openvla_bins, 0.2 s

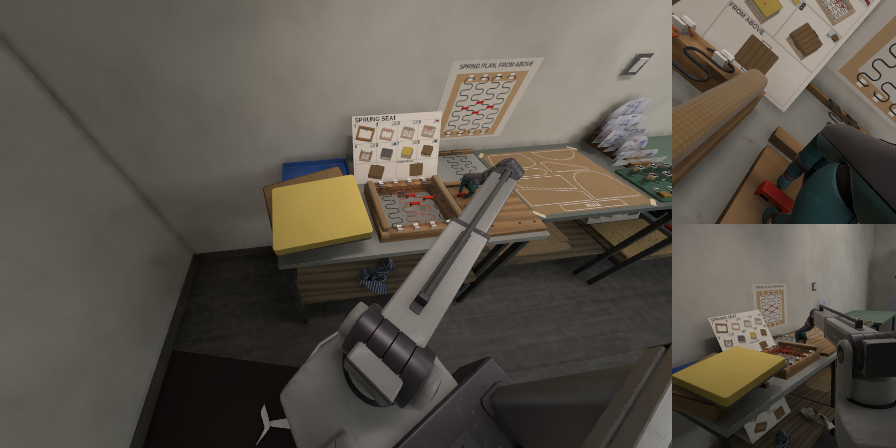R 567 -136 997, 0 65 76, -13 -75 64, 6, tips 15 29 122, 15 67 123, 7 34 82, -8 31 76, -18 32 69. Base. Camera 1509, 0 -65 -76

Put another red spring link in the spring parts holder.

128 128 128 128 128 128 20 128 128 128 128 128 128 127 129 131 128 128 129 128 128 128 128 128 128
